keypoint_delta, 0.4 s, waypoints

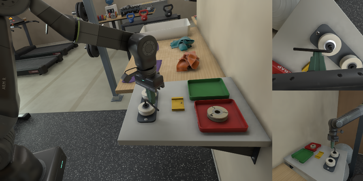R -9 387 531, 0 100 1, -63 -1 78, 0. Camera 467, -10 52 85, 98 19 0

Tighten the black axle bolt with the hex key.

R436500517507499498494500498
